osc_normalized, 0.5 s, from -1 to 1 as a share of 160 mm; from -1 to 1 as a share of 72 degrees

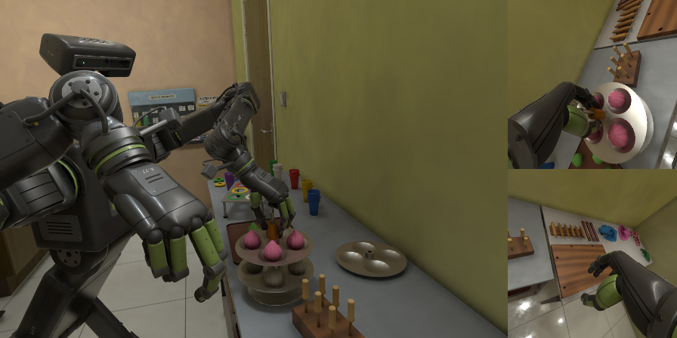R 421 -363 271, 0 1 -100, 94 -34 0, 43, tips 15 17 125, 24 76 125, 6 76 125, -10 40 66, -22 39 59. L 452 2 166, 2 14 -99, -99 17 0, 24, tips 15 -27 125, 24 -67 125, 6 -65 126, -10 -43 56, -22 -42 51. Base. Camera 582 -655 479, -23 94 -25, 97 23 -7

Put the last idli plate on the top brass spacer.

[0.000, 0.000, 0.000, 0.000, 0.000, 0.000, 0.09, 0.000, 0.000, 0.000, 0.000, 0.000, 0.000, 0.000, 0.000, 0.000, 0.000, 0.000, 0.000, 0.000, 0.000, 0.000, 0.000, 0.000, 0.000, 0.000, 0.000, 0.000, 0.27, 0.000, 0.010, 0.000, 0.000, -0.011, 0.000, 0.000, -0.017, -0.001, 0.001, 0.010, 0.045, -0.002, 0.009, 0.036, 0.000, 0.000, 0.000]
